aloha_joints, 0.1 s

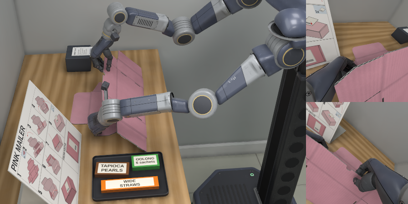R joints 8 57 -26 59 19 -90 13, 634 -154 160, -27 1 -96, 96 4 -27, 0, tips 15 44 122, 20 56 124, 4 55 124, -13 55 122, -29 58 110. L joints 4 58 -37 22 71 -58 4, 646 21 36, -37 -61 -70, -92 16 34, 31, tips 15 -24 124, 21 -69 126, 4 -70 125, -12 -69 121, -24 -72 109. Torso joints 623. Base. Camera 589 1273 1080, -8 -79 -61, -100 9 1
[0.063, 1.006, -0.642, 0.382, 1.234, -1.008, 0.074, 0.32, 0.015, -0.024, 0.124, 0.021, -0.069, 0.126, 0.004, -0.070, 0.125, -0.012, -0.069, 0.121, -0.024, -0.072, 0.109, 0.148, 0.993, -0.450, 1.030, 0.337, -1.577, 0.219, 0.00, 0.015, 0.044, 0.122, 0.020, 0.056, 0.124, 0.004, 0.055, 0.124, -0.013, 0.055, 0.122, -0.029, 0.058, 0.110, 0.623, 0.000, 0.000, 0.000]

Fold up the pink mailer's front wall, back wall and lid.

[0.057, 1.004, -0.635, 0.361, 1.244, -1.013, 0.062, 0.32, 0.015, -0.023, 0.124, 0.021, -0.069, 0.126, 0.004, -0.070, 0.126, -0.013, -0.071, 0.122, -0.030, -0.076, 0.110, 0.205, 0.868, -0.473, 1.322, 0.276, -1.614, 0.263, 0.00, 0.018, 0.066, 0.112, 0.020, 0.041, 0.118, 0.005, 0.047, 0.119, -0.012, 0.047, 0.118, -0.027, 0.052, 0.108, 0.623, 0.000, 0.000, 0.000]
